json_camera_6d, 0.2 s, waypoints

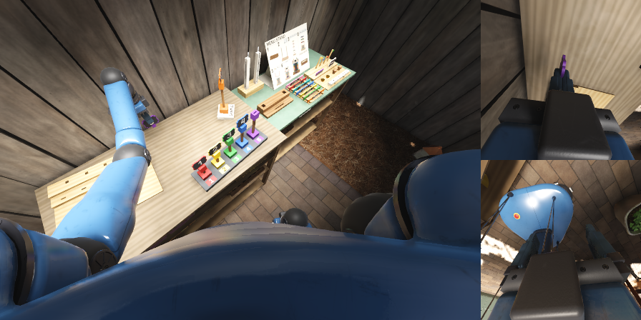R 185 306 737, 0 47 88, 99 -12 7, 94. L -440 -193 775, 5 43 90, 63 68 -37, 4. Base. Camera 1544, 0 -48 -88
{"right": {"position": [0.185, 0.306, 0.737], "rotation": [-0.139, -0.873, 0.467, 0.990, -0.122, 0.067], "gripper": 0.094}, "left": {"position": [-0.440, -0.193, 0.775], "rotation": [0.772, -0.589, 0.238, 0.633, 0.682, -0.366], "gripper": 0.004}, "base": [0.000, 0.000, 0.000]}

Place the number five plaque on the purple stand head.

{"right": {"position": [0.185, 0.306, 0.736], "rotation": [-0.139, -0.873, 0.467, 0.990, -0.121, 0.067], "gripper": 0.094}, "left": {"position": [-0.348, -0.231, 0.792], "rotation": [0.795, -0.561, 0.230, 0.604, 0.703, -0.375], "gripper": 0.000}, "base": [0.000, 0.000, 0.000]}
